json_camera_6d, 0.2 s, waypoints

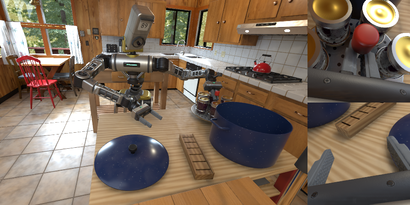R 6 99 793, 78 50 -38, -57 31 -76, 88. L 406 -27 979, 4 88 -47, -99 -1 -12, 8. Base. Camera 482, 5 -91 -41
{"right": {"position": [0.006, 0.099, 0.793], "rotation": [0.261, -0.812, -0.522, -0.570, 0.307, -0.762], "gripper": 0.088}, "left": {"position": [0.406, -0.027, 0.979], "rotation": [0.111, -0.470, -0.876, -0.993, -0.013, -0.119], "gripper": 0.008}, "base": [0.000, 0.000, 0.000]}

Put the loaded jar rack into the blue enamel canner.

{"right": {"position": [0.004, 0.098, 0.793], "rotation": [0.258, -0.810, -0.527, -0.577, 0.308, -0.756], "gripper": 0.088}, "left": {"position": [0.408, -0.101, 0.950], "rotation": [0.099, -0.474, -0.875, -0.994, -0.007, -0.109], "gripper": 0.000}, "base": [0.000, 0.000, 0.000]}
